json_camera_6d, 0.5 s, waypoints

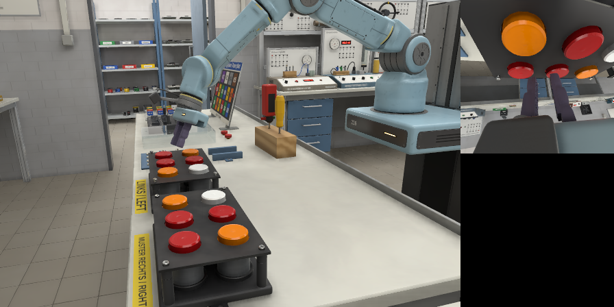R -141 -32 903, -34 94 -2, 63 20 -75, 18. Base. Camera 335, -3 -96 -28
{"arm": {"position": [-0.141, -0.032, 0.903], "rotation": [0.704, 0.267, 0.658, 0.625, 0.205, -0.753], "gripper": 0.018}, "base": [0.000, 0.000, 0.000]}

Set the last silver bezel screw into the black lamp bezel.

{"arm": {"position": [-0.230, -0.039, 1.029], "rotation": [0.845, 0.346, 0.409, 0.326, 0.273, -0.905], "gripper": 0.018}, "base": [0.000, 0.000, 0.001]}
